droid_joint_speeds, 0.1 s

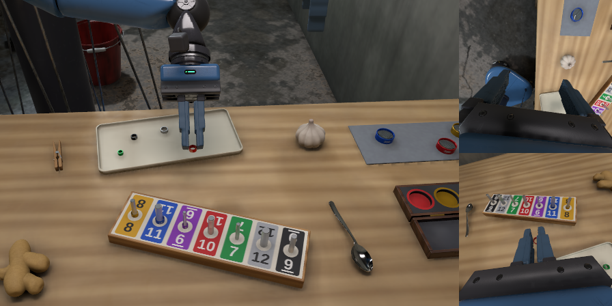R joints -24 -1 88 -54 -78 -94, 503 -219 82, 48 -65 -59, -80 -60 0, 12. L joints -15 23 93 0 -111 -136, 558 90 197, 8 -2 -100, 48 -87 6, 94. Torso joints 769. Camera 805 -637 546, -35 63 -69, 85 52 4

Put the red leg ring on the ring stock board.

[0.55, 0.36, -0.27, 0.10, 0.25, -0.28, 1.00, 0.00, 0.00, 0.01, 0.00, 0.00, 0.00, 0.00, 0.000]
